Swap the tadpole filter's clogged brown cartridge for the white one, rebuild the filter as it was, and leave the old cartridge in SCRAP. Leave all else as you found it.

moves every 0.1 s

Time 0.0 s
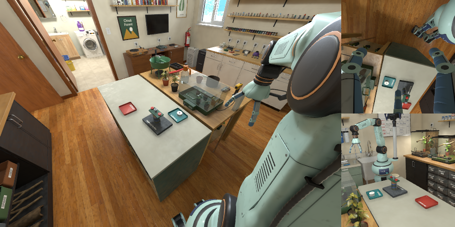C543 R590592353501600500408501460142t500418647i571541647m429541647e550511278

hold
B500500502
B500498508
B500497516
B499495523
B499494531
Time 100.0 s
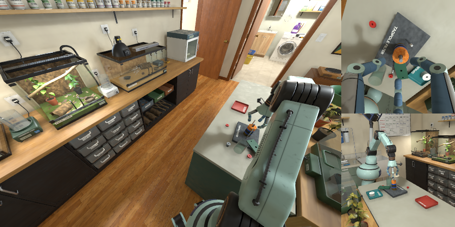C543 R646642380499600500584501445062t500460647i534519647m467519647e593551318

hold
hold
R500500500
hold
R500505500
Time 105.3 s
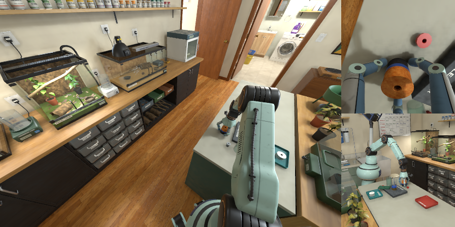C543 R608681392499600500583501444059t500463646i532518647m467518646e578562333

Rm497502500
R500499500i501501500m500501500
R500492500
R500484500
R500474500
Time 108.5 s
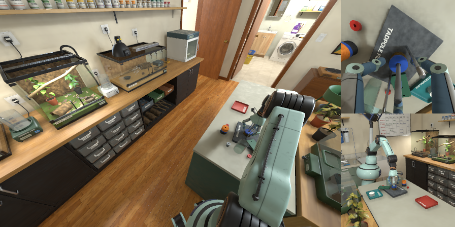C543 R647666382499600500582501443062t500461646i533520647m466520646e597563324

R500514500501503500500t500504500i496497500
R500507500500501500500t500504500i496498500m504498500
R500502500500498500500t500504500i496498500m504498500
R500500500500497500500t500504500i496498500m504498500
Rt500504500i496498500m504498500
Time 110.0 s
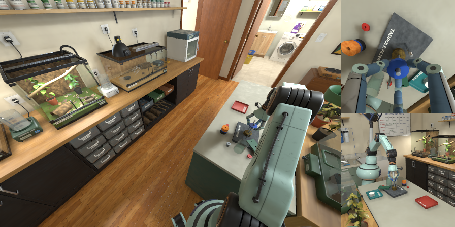C543 R647650382499600501583501444044t500469646i526515646m474515646e594555320

R500466499
R504476494500499500500
R511487488500497500500
R520500477500493500500
R527509468500490500500
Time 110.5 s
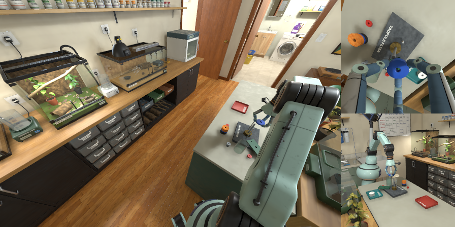C543 R652640376500600501586501448044t500469646i526515646m474515646e595550316

R531515464500488500500
R532519462500486500500
R532522462500485500500
R531522464500485500500
R531523464500485500500
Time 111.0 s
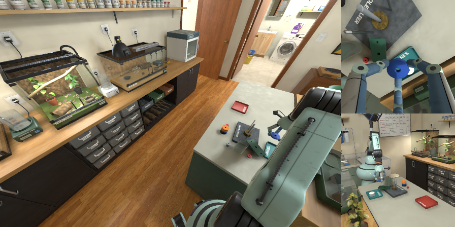C543 R669650355499600501596501472044t500469646i526515646m474515646e605552308

R531524464499485499500
R530523465500486499500
R527522468500489500500
R521518475500493500500
R514512484500495499500
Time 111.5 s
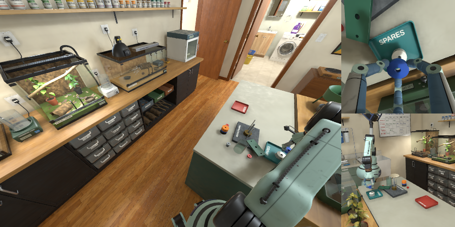C543 R684662338499600500600501495044t500469646i526515646m474515646e616559302

R507505492
R502501497
hold
hold
R497502506500504500500
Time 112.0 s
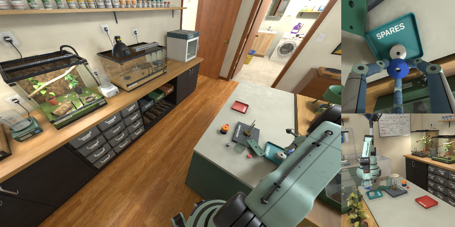C543 R686663335500600500600500497044t500469646i526515646m474515646e617560300

R494506510500508500500
R494513510500513500500
R496518507500517500500
R498517504500518500500
R499512502500516500500
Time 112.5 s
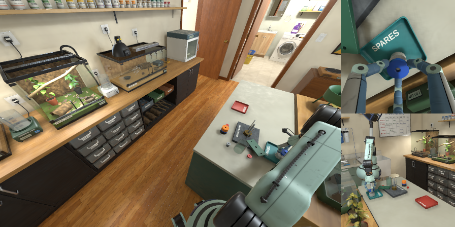C543 R684670339499600500596501472044t500469646i526515646m474515646e617564303

R499509501500511500500
R500507500500506500500
R500507500
R500507500
R500505500
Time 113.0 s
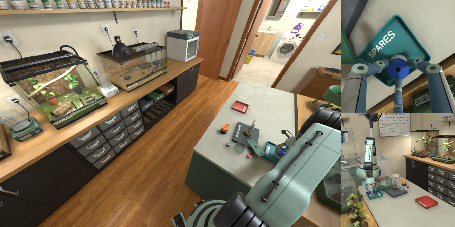C543 R683675339499600500592501462044t500469646i526515646m474515646e618566304

hold
hold
Rt500507498i490496497m510494497
Rt500503499i497498499m503498499
Rt500499500i501500500m499501500
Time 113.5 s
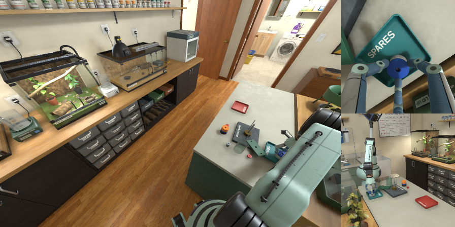C543 R683675339499600500592501462046t500469646i527515646m473516646e618567304

Rt500497500i503501500m497502500
Rt500495500i504502500m496502500
Rt500492500i507505500m493504500
Rt500494500i506504500m495503500
Ri504503500
R500499500i501501500
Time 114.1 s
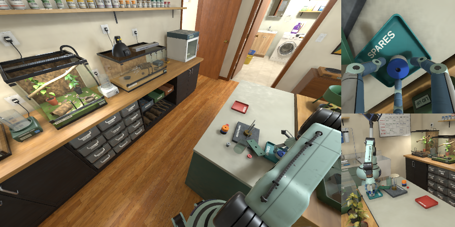C543 R683675339499600500592501462063t500461646i534520646m466519647e618567304

R500492500
R500483500
R497471503500501500500
R494461507
R487459515500502500500
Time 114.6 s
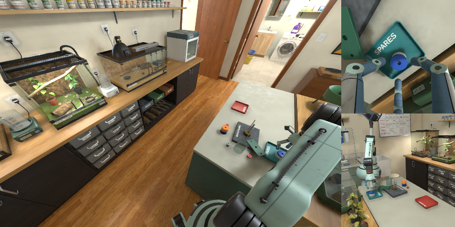C543 R682663341500600501592500461063t500460646i534520646m466520646e615559303

R480462522500503500500
R474469529499505501500
R471475533499505501500
R469481535500505500500
R468485536500506500500
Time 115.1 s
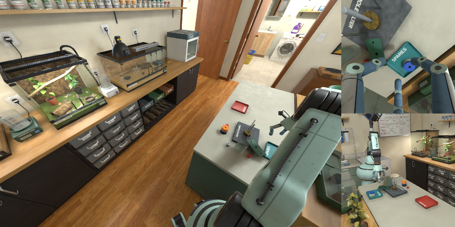C543 R668647357500600500589500453063t500460646i534520646m466520646e604551308

R468489537500506500500
R468491538500505501500
R468493537500505501500
R470496534500504500500
R477498526500503500500
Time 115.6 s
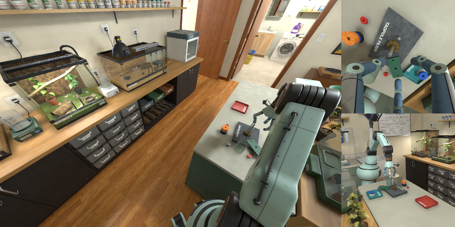C543 R651642377500600500584500445063t500460646i534520646m466520646e595551317

R485499517
R493500508
R498500503
hold
hold
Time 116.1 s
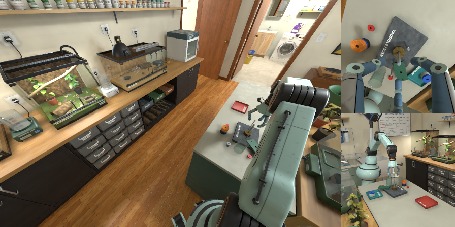C543 R647642382499600500583500444063t500460646i534520646m466520646e593553319

R500508499
R501518498
R501527499
R501533500
R500536500
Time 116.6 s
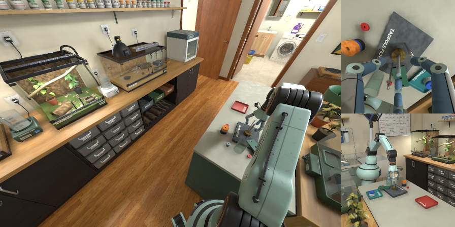C543 R647655381499600500583500444063t500460646i534520646m466520646e595557321

R500536500
R500533500
R500531500501501500500t500504500i496498500m504498500
R500523500501502500500
R500515500500503500500t500504500i496498500m504497500
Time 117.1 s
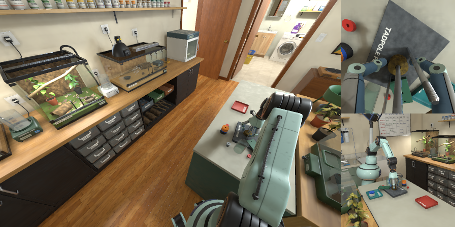C543 R647671381499600500582501442056t500464646i531518646m469518646e597565324

R499508500500501500500t500504500i496498500m504497500
R500502500500498500500t500504500i496497500m504498500
R500500500500497500500t500504500m504498500
Rt500504500i496498500m504498500
Rt500499500i499500500m501500500
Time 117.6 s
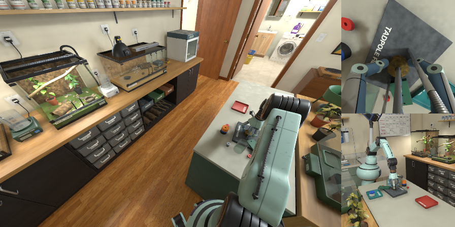C543 R647672381499600500583501444048t500468647i528516647m473516647e598566324

Rt500503499i494497498m505497498
R500499500t500508498i489494496m511494496
R500492500t500511497i486492495m514492495
R500483500
R500472500
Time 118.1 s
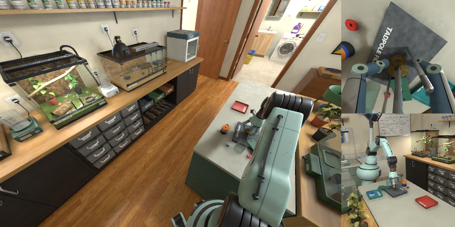C543 R647667381499600500583501444045t500469646i526515646m474515646e597564324

R500464500
R500460500
R500459500
R500459500
R500461500
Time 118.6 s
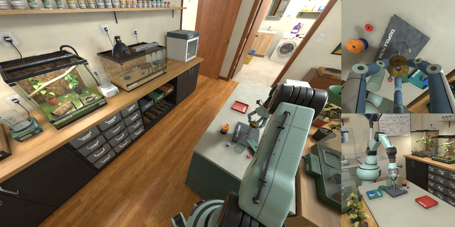C543 R647644382499600500583501444045t500469646i526515646m474515646e594554320

R500468500
R500477500
R500488500
hold
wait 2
B501501499
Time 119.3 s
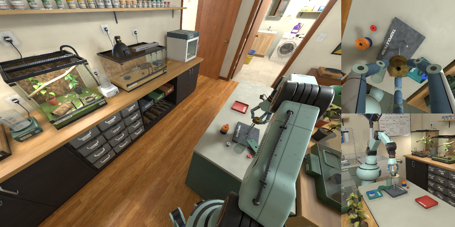C543 R647636381499600500583501444045t500469646i526515646m474515646e593550318

B505503498
B510507497
B515511495
B520515493
B525518492
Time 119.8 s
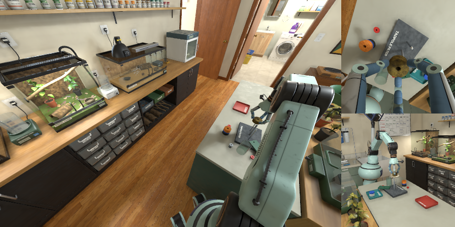C543 R647636381499600500583501444045t500469646i526515646m474515646e592550318

B529521490
B534524488
R499500501 B537527487
B541529486
Rm512492495 B544531485
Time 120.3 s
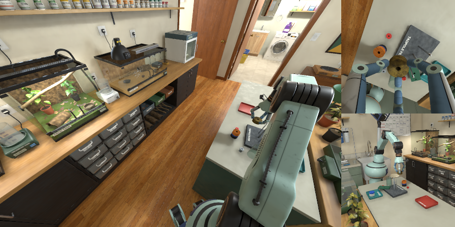C543 R647636382499600500583501444045t500469646i526515646m474515646e593551318

B547533484
B549535483
B550536483
B552537483
B553538482
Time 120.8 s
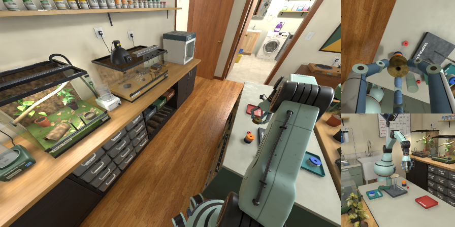C543 R647636382499600500583501444045t500469646i526515646m474515646e592551318

B553537482
B553537482
B552537482
B551536482
B549535483
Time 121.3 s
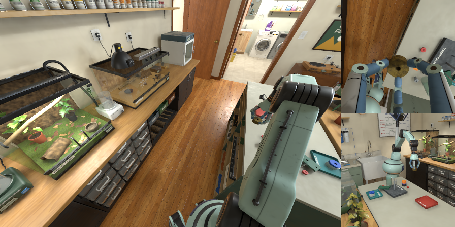C543 R647636381499600500583501444045t500469646i526515646m474514646e593550318

B546533484
B543531485
B541528486
B537526488
B533524489
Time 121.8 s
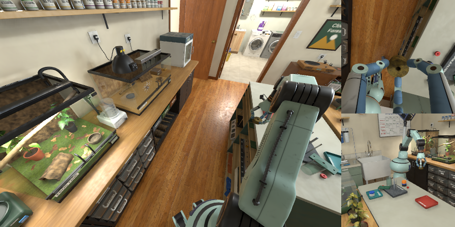C543 R647636381499600500583501444045t500469646i526515646m474514646e593550318

B529521490
B524517492
B520514493
Rt500511496i488492495 B515511495
B510507497
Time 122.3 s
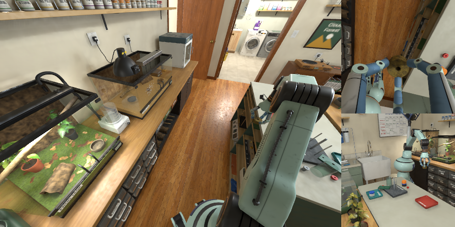C543 R647636381499600500583501444045t500469646i526515646m474515646e593550318

B504503498
B502500499
B505496498
B510491496
B515487495
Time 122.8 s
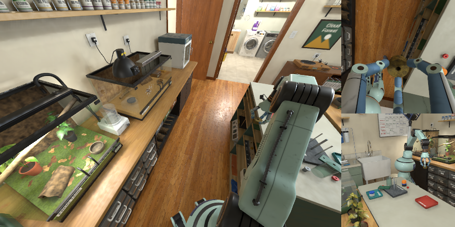C543 R647636382499600500583501444045t500469646i527515646m474515646e593550319

B519483493
B523480491
B527477490
B531473489
B534470488
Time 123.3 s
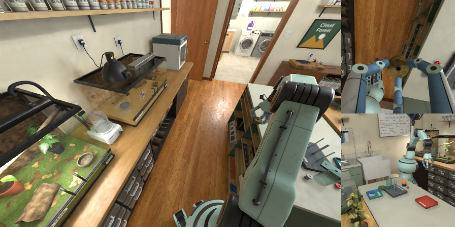C543 R647636382499600500583501444045t500469646i527515646m474515646e593550318

B536467486
B538465485
B540464485
B542463484
B543462484
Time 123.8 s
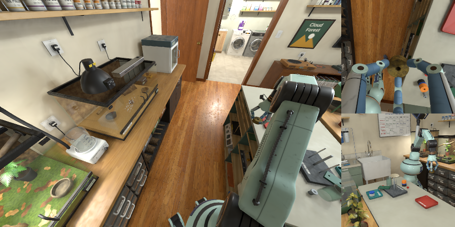C543 R647636382499600500583501444045t500469646i527515646m474515646e593550318

B543461484
B542462484
B542462484
B542463484
B540465485
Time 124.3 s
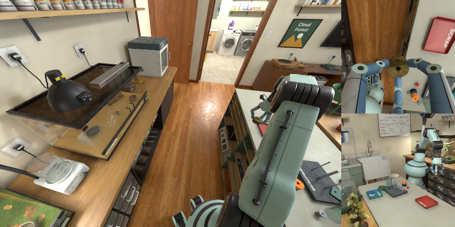C543 R647636381499600500583501444045t500469646i527515646m474515646e593550318

B537466486
B535469487
B532472488
B529474489
B525477491
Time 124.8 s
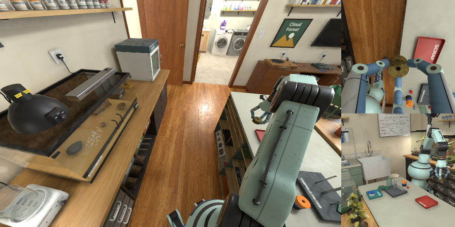C543 R647636381499600500583501444045t500469646i527515646m474515646e593550317

B521481492
B517485493
B513489495
Ri487493496m511491496 B508493497
B504497499
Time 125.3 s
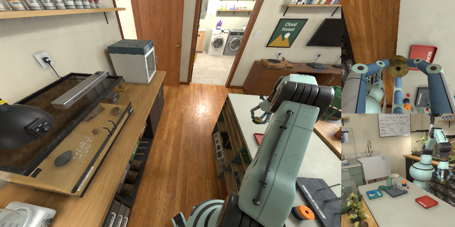C543 R647637381499600500583501444045t500469646i527515646m474515646e593551317

hold
hold
hold
hold
R502496499500499500500i488492495m513492495
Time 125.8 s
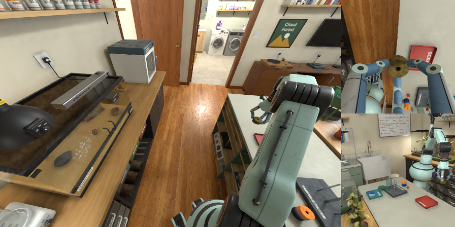C543 R647636381499600500583501444045t500469646i526515646m474514646e593551318

R506494496500496500500
R514503492500490500500
R523515487500483500500
R530526483500477500500
R533532481500472500500
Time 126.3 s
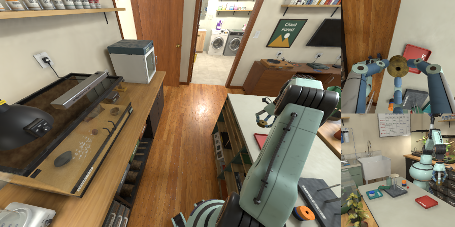C543 R656641376499600500594501465045t500469646i526515646m474514646e598554316

R534535481500470500500
R533535482501470500500
R531536482501471500500
R529533483500475499500
R522526487500481499500
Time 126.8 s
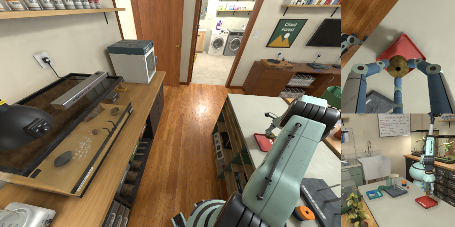C543 R674660366499600499598501518045t500469646i526515646m474514646e611568314

R515517492500488500500
R507508496500495500500
hold
R500500500500500499500
hold
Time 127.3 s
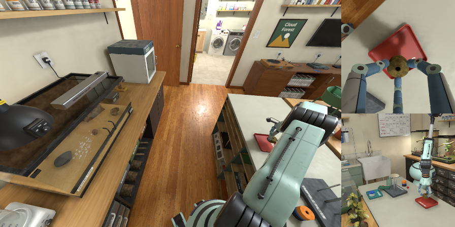C543 R678665363499600499596501529045t500469646i526515646m474514646e614573314

hold
R498507502
R496514503
R496517502
R498515501
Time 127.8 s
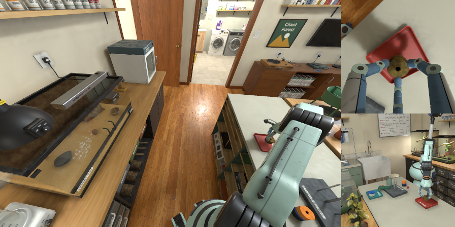C543 R677670364500600499596501529045t500469646i526515646m474514646e613575315

R500513501i489491495m513493495
R500511500
R500512500
R500512500
R500507500
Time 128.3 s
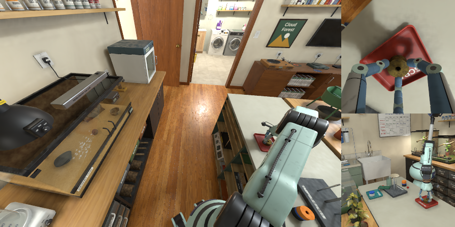C543 R677677364500600499596501529045t500469646i527514646m475515646e614579316

Ri487493495m511492495
hold
R500501500
Rt500508498i490495497m508494497
Rt500503499i497498499m503498499
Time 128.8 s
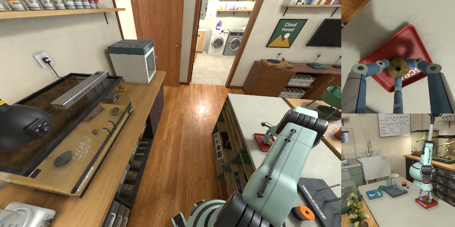C543 R677677364500600499596501529045t500469646i527515646m475515646e614579316

Rt500499500i501500500m499501500
Rt500497500i503501500m498502500
Rt500496500i504502500m497502500
hold
Rm497502500
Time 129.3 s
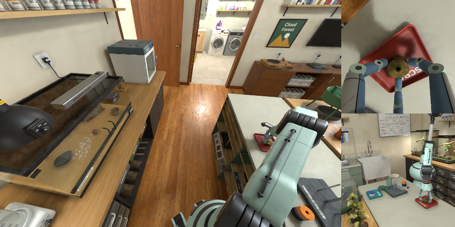C543 R677677364500600499596501529053t500465646i531517646m472517646e614579316

Rt500499500i501501500m497501500
R500498500t500499500i501501500
R500491500
R500482500
R500470500m499500500
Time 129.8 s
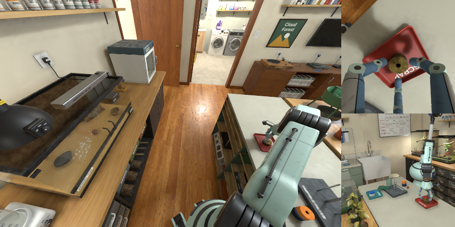C543 R677672364500600499596501529057t500464646i532518646m469518646e614576315

R500461500
R500457500
R500458500
R500458500
R500460500
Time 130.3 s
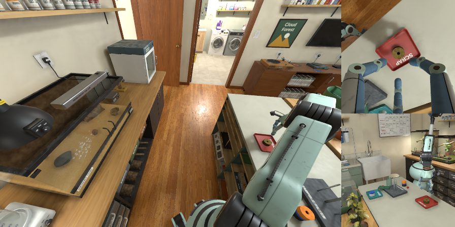C543 R677648364500600499596500529057t500464646i532518646m468518646e611565313

R500466500
R500475500
R500487500
hold
hold
hold
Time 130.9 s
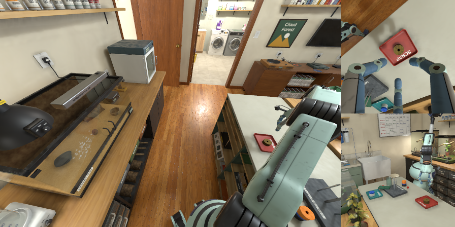C543 R677640364500600499596501529057t500464646i532518646m468518646e610562311

hold
B497502501
B493506502
B488510504
B483514506
B479518507
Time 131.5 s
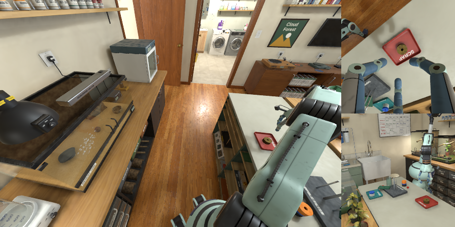C543 R677640364500600499596501529057t500464646i532518646m468518646e610562311

B475522508
B471525510
B467527511
B463529512
B460532513
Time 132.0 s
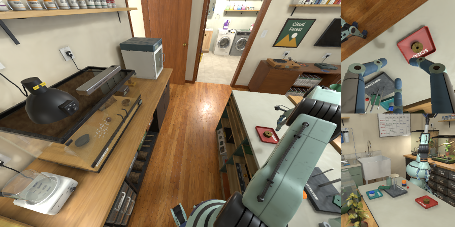C543 R677640364500600499596501529057t500464646i532518646m468518646e610562311

B459534514
B457536514
B456537515
B455537515
B454537515
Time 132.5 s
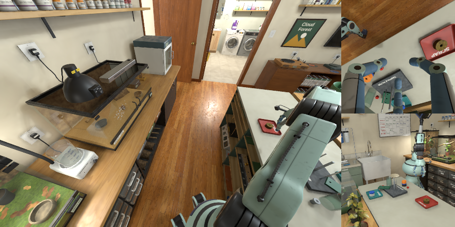C543 R677640364500600499596501529057t500464646i532518646m468518646e610562311

B455537515
B456536515
B457535514
B459533513
B462532513
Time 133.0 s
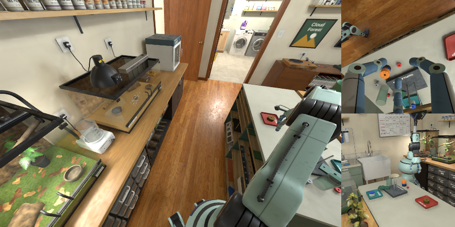C543 R677640364500600499596501529057t500464646i532518646m468518646e610562311

B465529512
B468526511
B472524510
B476520508
B480516506
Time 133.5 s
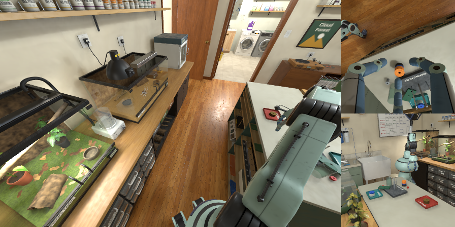C543 R677640364500600499596501529057t500464646i532518646m468518646e610562312

B485512505
B490509504
B495505502
B498501501
B496496501
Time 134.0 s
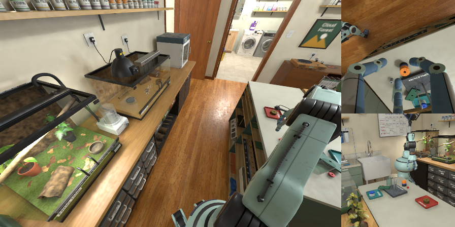C543 R677639364500600499596500529057t500464646i532518646m468518646e610562312

B491492503
B486489505
B482486507
B477483508
B473479509
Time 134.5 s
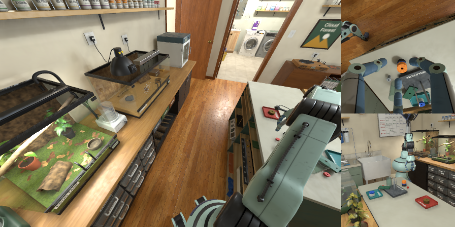C543 R677640364500600499596500529057t500464646i532518646m468518646e610562311

B470476511
B466473513
B463470514
B461468514
B458465515
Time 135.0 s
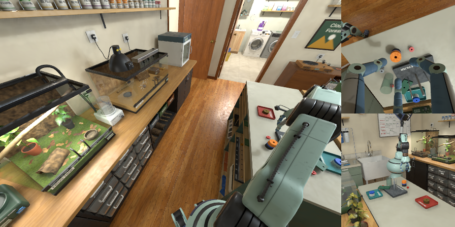C543 R677640364500600499596500529057t500464646i532518646m468518646e610562311

B455464516
B454463517
B453462517
B452461518
B452461518
